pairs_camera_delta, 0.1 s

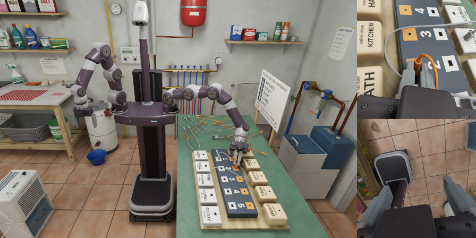R -564 38 1219, -1 88 48, -100 -2 0, 94. L 325 250 1113, -26 89 -36, -96 -20 20, 12. Base. Camera 823, 1 -88 -48

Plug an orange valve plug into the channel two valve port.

R: position x=+0 y=+0 z=+0 rotation rx=+0.0 ry=+0.0 rz=+0.0 | L: position x=+0 y=+0 z=+0 grip=+10 | base forward=+0 left=+0 turn_left=+0.0
